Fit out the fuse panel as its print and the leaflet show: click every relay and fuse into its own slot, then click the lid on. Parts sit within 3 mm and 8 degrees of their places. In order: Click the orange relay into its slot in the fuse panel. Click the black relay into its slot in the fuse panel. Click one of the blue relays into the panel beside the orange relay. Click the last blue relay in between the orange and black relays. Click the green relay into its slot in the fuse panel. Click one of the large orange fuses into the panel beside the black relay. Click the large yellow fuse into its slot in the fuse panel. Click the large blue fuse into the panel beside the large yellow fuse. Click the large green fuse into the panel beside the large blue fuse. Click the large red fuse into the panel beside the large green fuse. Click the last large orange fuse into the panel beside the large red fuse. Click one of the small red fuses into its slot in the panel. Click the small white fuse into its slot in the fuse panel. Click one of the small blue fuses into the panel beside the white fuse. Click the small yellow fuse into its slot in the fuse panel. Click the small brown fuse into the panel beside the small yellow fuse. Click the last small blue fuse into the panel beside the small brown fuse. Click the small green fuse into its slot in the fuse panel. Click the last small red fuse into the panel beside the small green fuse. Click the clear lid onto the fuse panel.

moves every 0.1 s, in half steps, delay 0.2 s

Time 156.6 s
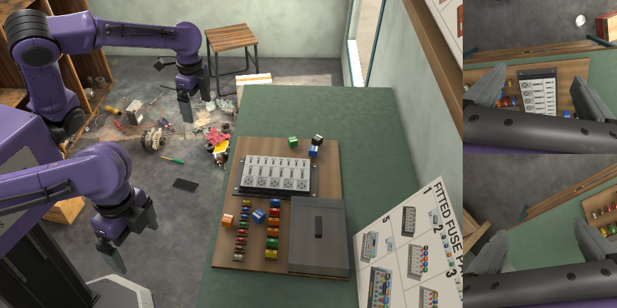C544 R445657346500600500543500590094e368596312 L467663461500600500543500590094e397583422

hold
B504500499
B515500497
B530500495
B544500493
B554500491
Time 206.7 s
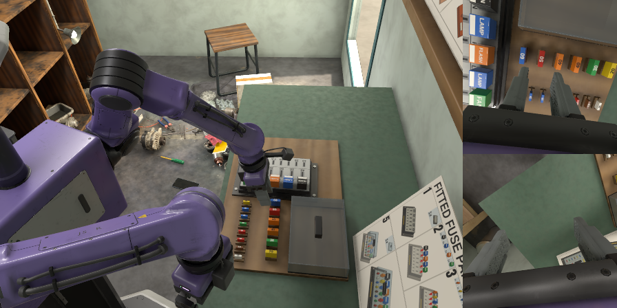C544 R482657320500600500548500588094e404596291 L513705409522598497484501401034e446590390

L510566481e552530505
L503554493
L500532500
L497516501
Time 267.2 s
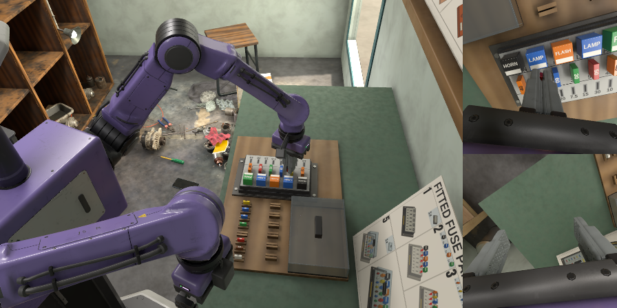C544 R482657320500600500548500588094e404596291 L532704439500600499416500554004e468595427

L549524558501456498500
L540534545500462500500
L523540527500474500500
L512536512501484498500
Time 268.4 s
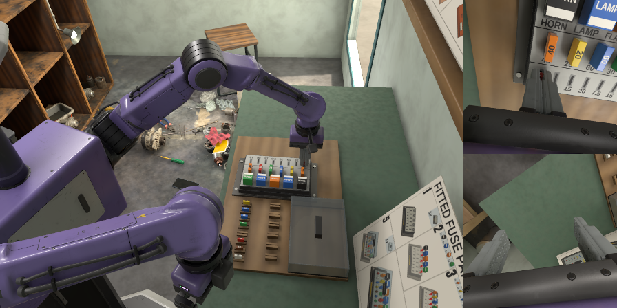C544 R482657320500600500548500588094e404596291 L544713453501600500401501517004e480609431

L500512500499500502500
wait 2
L500518500
L500524500
L499526502
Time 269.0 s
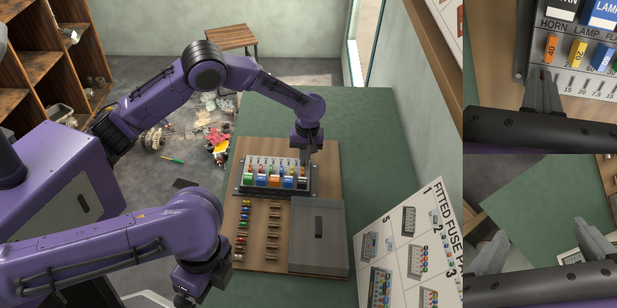C544 R482657320500600500548500588094e404596291 L544714453501600500401501517004e480610431

hold
hold
hold
L499508502
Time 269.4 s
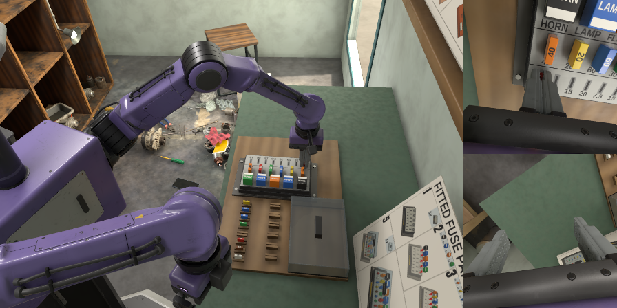C544 R482657320500600500548500588094e404596291 L544715453501600500401501517004e480610431

L499498502
L499496502
hold
hold
hold
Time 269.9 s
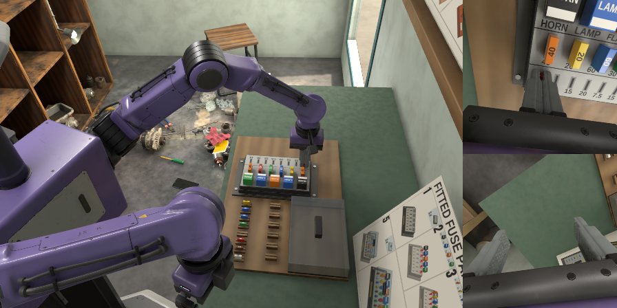C544 R482657320500600500548500588094e404596291 L544715453500600500401500517004e480610431

L500496500500500500511
hold
hold
hold
L498488499500502500500
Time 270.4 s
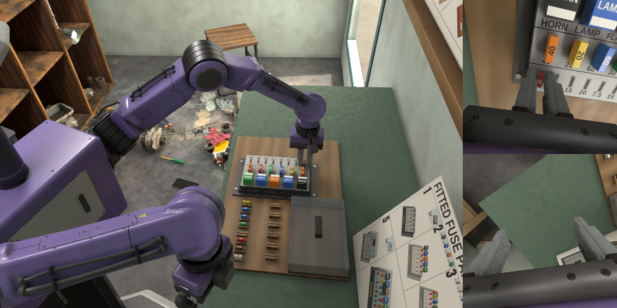C544 R482657320500600500548500588094e404596291 L544714453500600500401500517015e480610431

L497468497500504500500
L488454482500514500500
L470454457500528500500
L452468434500540500500
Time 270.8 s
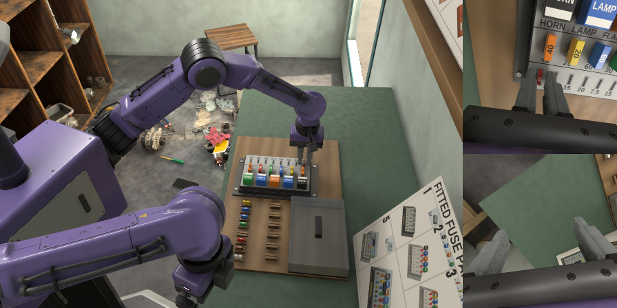C544 R482657320500600500548500588094e404596291 L544711453500600500402500518015e479609431

L441482418500546500500
L439494413500546500500e458452476
L438498411500548500500e460458476
L437500412499548502500e462464477
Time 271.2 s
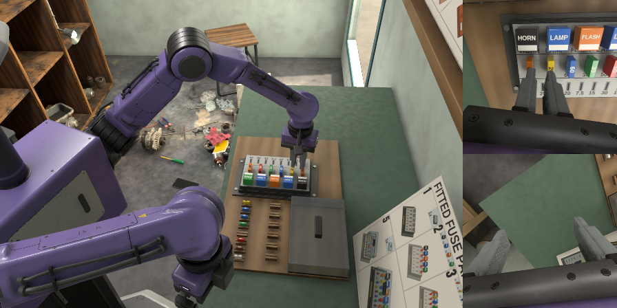C544 R482657320500600500548500588094e404596291 L536706442501600500408501539015e473600427

L437500412499548502500e463468475
L437500412499548502500e464470476
L437500412500548500500e464472476
L438500411500548500500e467474475
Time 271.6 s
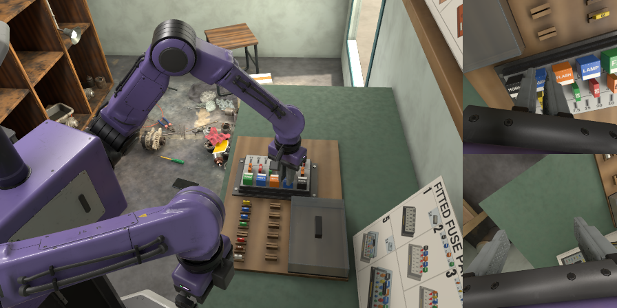C544 R482657320500600500548500588094e404596291 L527706429500600500421501561015e466594423

L437500412500548500500e467478475
L437500412499548502500e469482476
L439498413499548502500e469484476
L437500412499548502500e471486477
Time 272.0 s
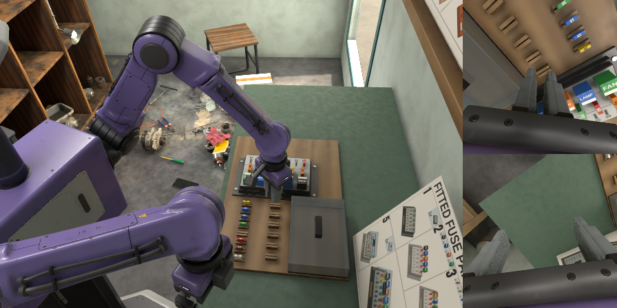C544 R482657320500600500548500588094e404596291 L517706414501600500441500581015e460589419

L438500411500548500500e473488476
L437504412500548500500
L439508413500548500500
L440518416499546502500
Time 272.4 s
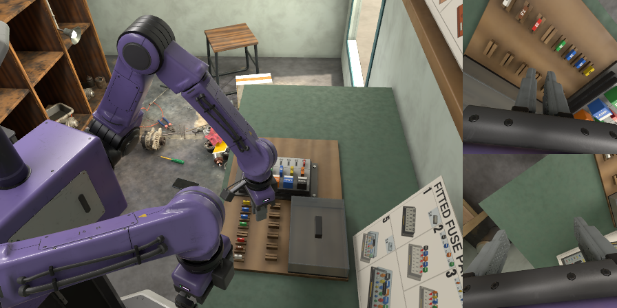C544 R482657320500600500548500588094e404596291 L506706399500600500466500594015e455586414

L442530417499548502500
L450544429499546502500
L463558445497542501500
L475562466497532501500
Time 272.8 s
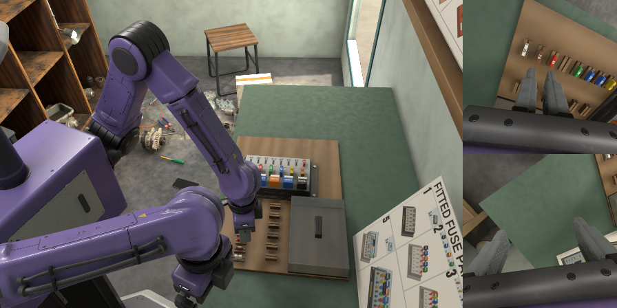C544 R482657320500600500548500588094e404596291 L496709385500600501493499600015e453586408

L487558484498520499500
L494542493
L498524499
hold
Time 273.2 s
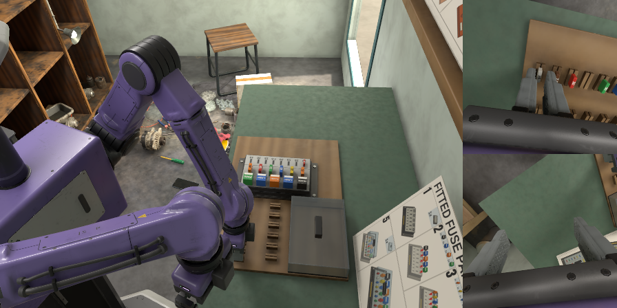C544 R482657320500600500548500588094e404596291 L491718377500600500513500599015e458591402

L500502500500500500500
hold
hold
L500498500500500500485
hold
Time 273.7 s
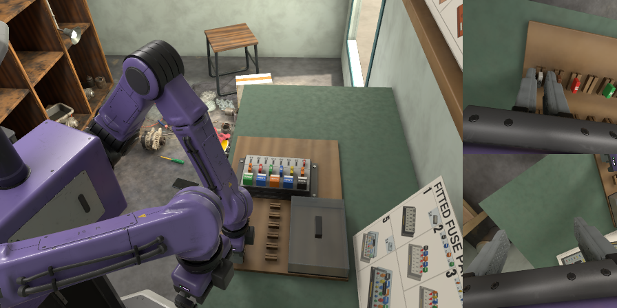C544 R482657320500600500548500588094e404596291 L491721377500600500515500599015e459593401

hold
L500500500
hold
hold
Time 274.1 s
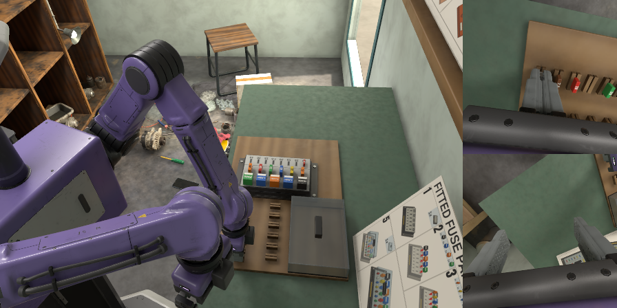C544 R482657320500600500548500588094e404596291 L491721377500600500515500599004e459592401

L500496500
L500476500500498500500
L501454503500494500500
L509432515500480500500
L518424534500468500500
L531432555499458502500
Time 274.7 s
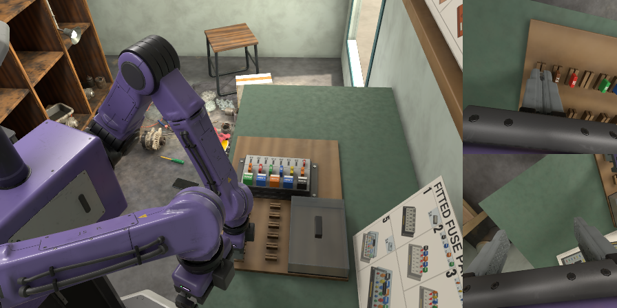C544 R482657320500600500548500588094e404596291 L491717377501600500513500599004e457591402

L542448570499454502500
L551466580502452501500
L555478586502452501500
L554488588502452501500
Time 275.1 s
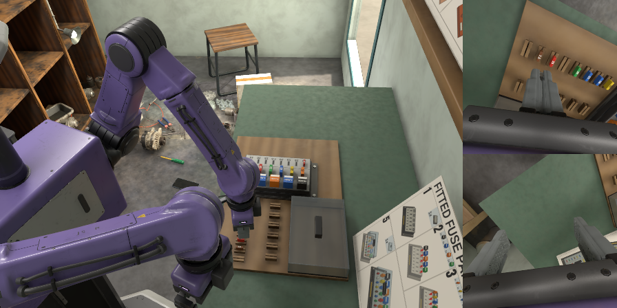C544 R482657320500600500548500588094e404596291 L497706386500600499489501599004e451585410

L555492591501452498500
L553498590501454498500
L555498591501454498500
L555500591502454501500
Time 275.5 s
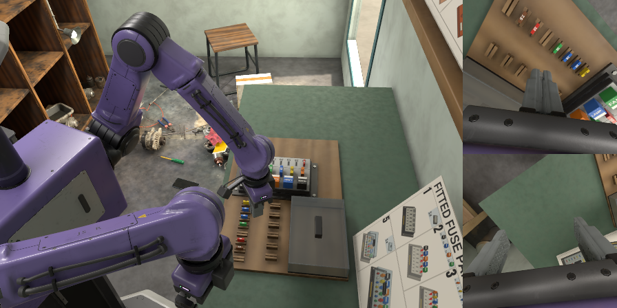C544 R482657320500600500548500588094e404596291 L506704401500600499462500592004e453585415

L555500591502452501500
L556500589503452499500
L556500589501452498500
L556500589501452498500e533522529
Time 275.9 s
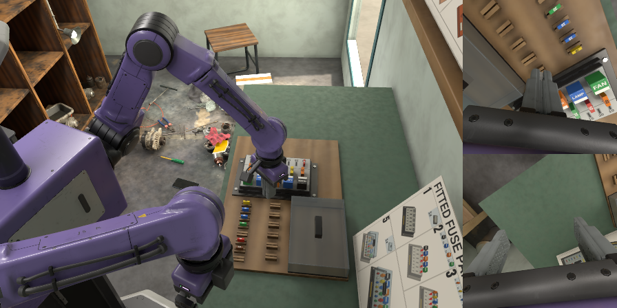C544 R482657320500600500548500588094e404596291 L514704415500600500441500581004e457587419

L555500591501454498500
L555500591501454498500
L555500591502454501500
L555502591502452501500
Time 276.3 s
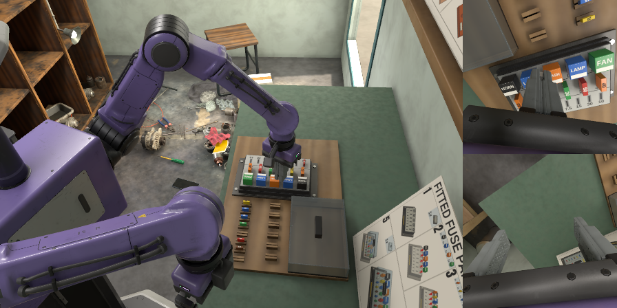C544 R482657320500600500548500588094e404596291 L525704432500600500419500558004e463591424

L552508587500452500500
L547520579501456498500
L539530567501462498500
L527538544501472498500
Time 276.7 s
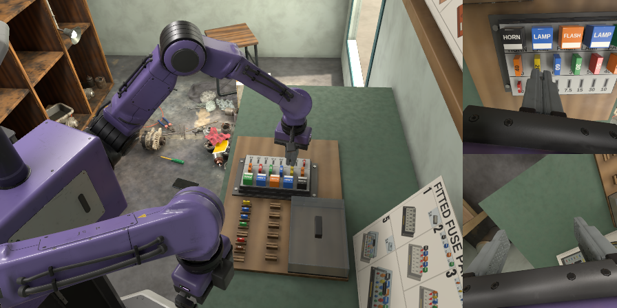C544 R482657320500600500548500588094e404596291 L534704447499600500406500534004e470597428

L514540523501480498500
L506532507
L502520501
L498514499
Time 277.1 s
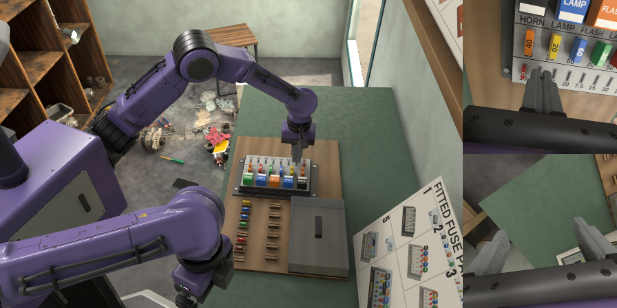C544 R482657320500600500548500588094e404596291 L538711454500600500402500518004e475604431

L498512499
L500514500
L500516500
hold
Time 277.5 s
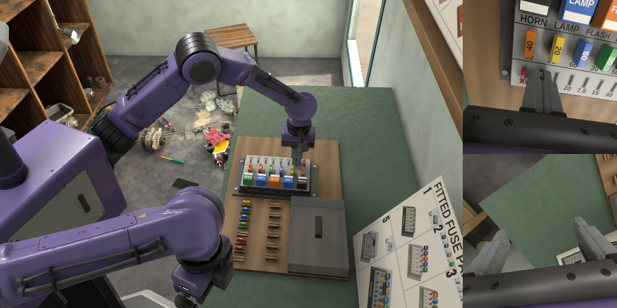C544 R482657320500600500548500588094e404596291 L538713454500600500401500517004e477605431

hold
hold
hold
L500518500
L500524500
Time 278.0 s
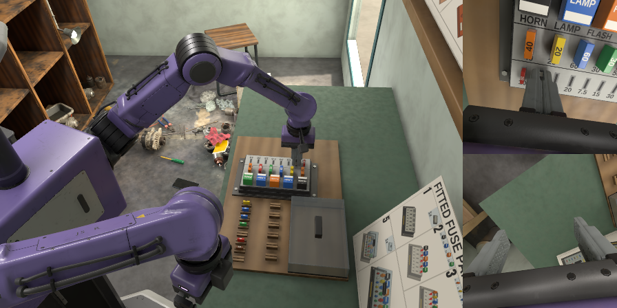C544 R482657320500600500548500588094e404596291 L538714454501600500401501517004e477606431

L500524500
hold
hold
L500518500
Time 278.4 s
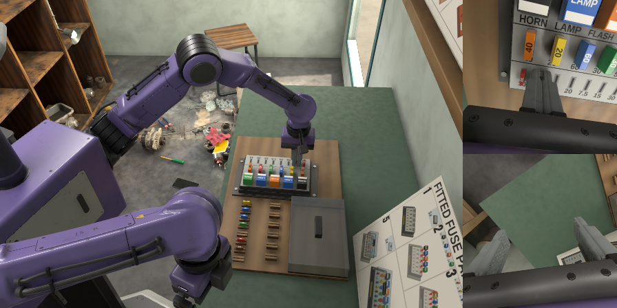C544 R482657320500600500548500588094e404596291 L538714454501600500401501517004e478606432

hold
hold
L500508500
L500498500
L500496500
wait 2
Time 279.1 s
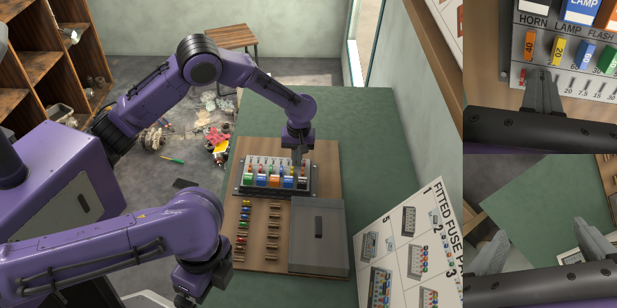C544 R482657320500600500548500588094e404596291 L538714454501600500401501517004e477606431

hold
L500496500500500500511
hold
hold
hold
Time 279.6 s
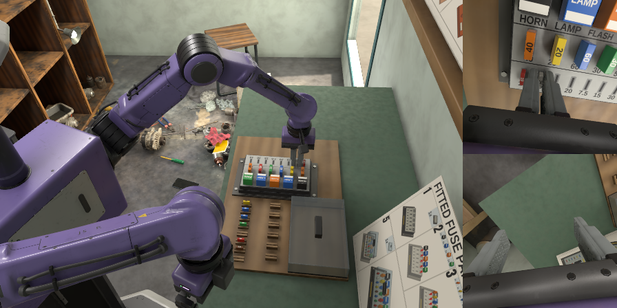C544 R482657320500600500548500588094e404596291 L538714454500600500401500517015e477606431

L498490499500502500500
L498470499500506500500
L491456492500514500500
L476456479500528500500
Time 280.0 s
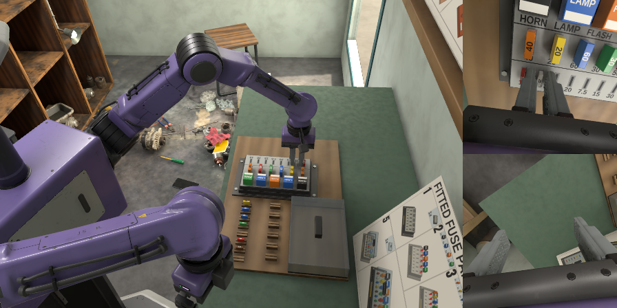C544 R482657320500600500548500588094e404596291 L538713454500600500402500517015e477606431

L462468466500538500500
L454482459500544500500
L453492456500546500500
L452498455500548500500
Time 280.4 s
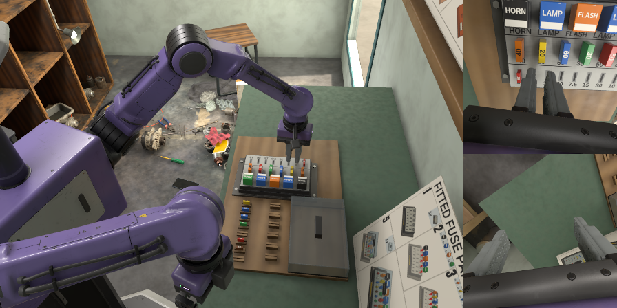C544 R482657320500600500548500588094e404596291 L535707451500600500405500530015e472600431

L452500454499548502500
L450500453499546502500
L450498455500546500500
L450498455500546500500
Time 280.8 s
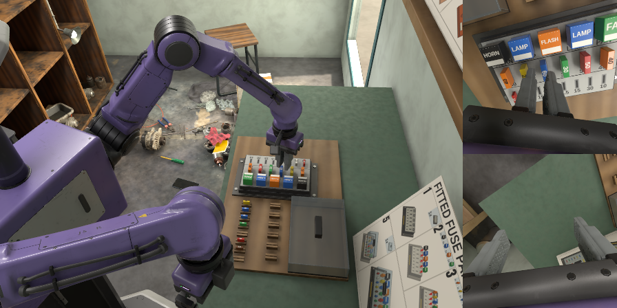C544 R482657320500600500548500588094e404596291 L526706443501600500418501558015e467594430

L452500455500548500500
L452500455499546502500
L452502454499546502500
L452502455500546500500
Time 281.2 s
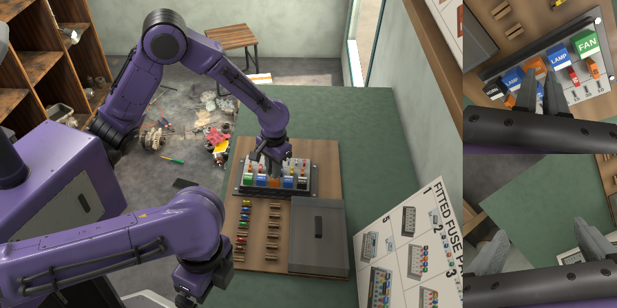C544 R482657320500600500548500588094e404596291 L518706435501600500437501578015e461590429

L450504455500548500500
L450506455500546500500
L450510455499546502500e483490504
L452516455499546502500e490494504
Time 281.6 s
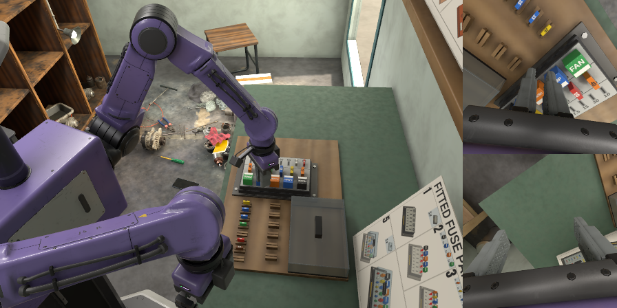C544 R482657320500600500548500588094e404596291 L511706429501600500457500590015e457587429

L455522457499548502500e497498503
L458530460500548500500e505504498
L464538467500546500500
L472548473500546500500
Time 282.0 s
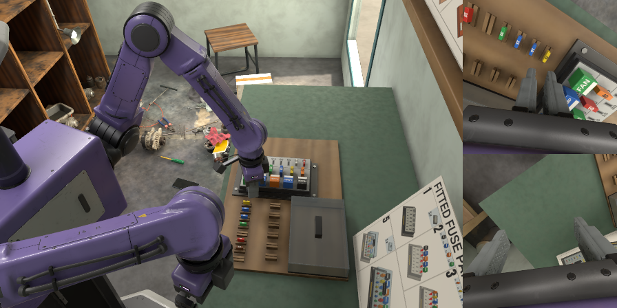C544 R482657320500600500548500588094e404596291 L503709421500600500483500599015e454585429

L481554483500538500500
L491552492500524500500
L495540496
L498522499500504500500
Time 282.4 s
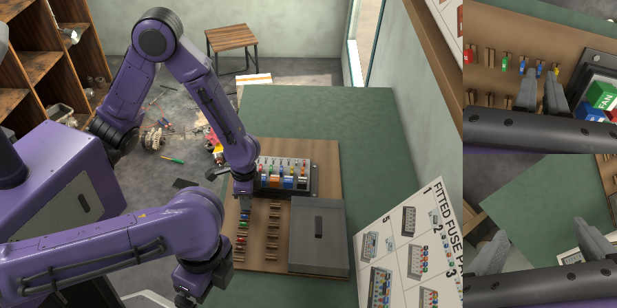C544 R482657320500600500548500588094e404596291 L497717416500600500512500599015e458588428

hold
hold
hold
hold
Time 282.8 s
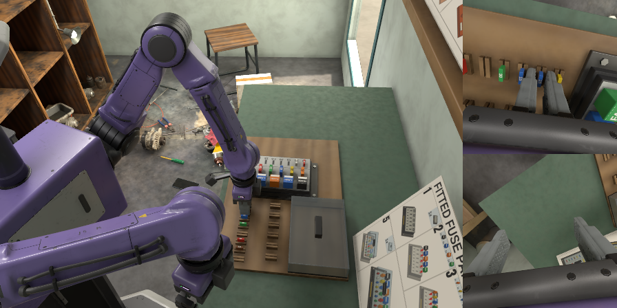C544 R482657320500600500548500588094e404596291 L497721416500600500515500599015e462591426

L500500500500500500485
hold
hold
hold
L500500500
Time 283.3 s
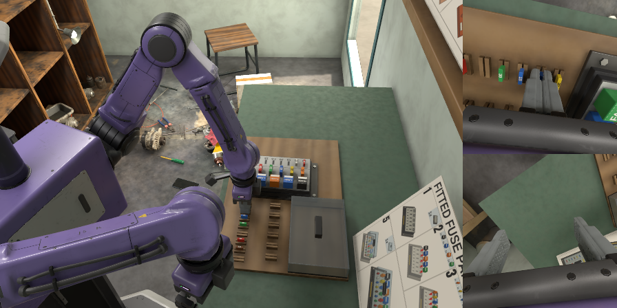C544 R482657320500600500548500588094e404596291 L497721416500600500515500599005e462591426

hold
L500496500
L500476500500496500500
L502456501500490500500
L506440507500478500500
L512438514500464500500
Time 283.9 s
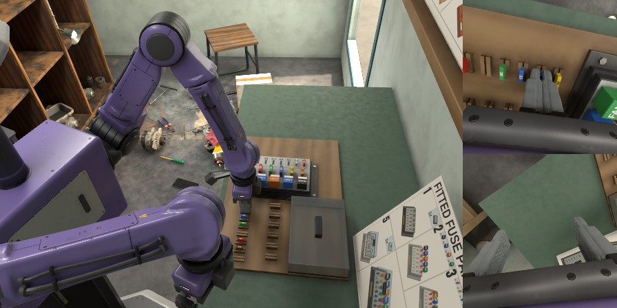C544 R482657320500600500548500588094e404596291 L497719416500600500514500599004e462590427

L520444524499456502500
L529452534499452502500
L537464542500450500500
L543472547500450500500
